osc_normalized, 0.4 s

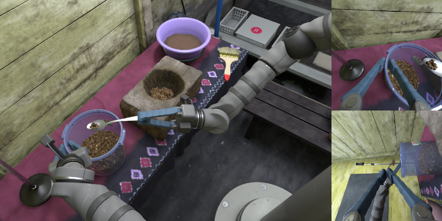R 602 117 216, 78 59 19, 17 9 -98, 0. L 763 298 159, 70 -35 -61, -45 -89 0, 9. Camera 306 434 850, 31 -49 -81, -85 -52 -2

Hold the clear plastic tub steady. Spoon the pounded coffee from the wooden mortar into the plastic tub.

[0.011, 0.021, 0.142, -0.367, 0.174, 0.018, 1.00, 0.000, 0.000, 0.000, 0.000, 0.000, 0.000, 1.00]
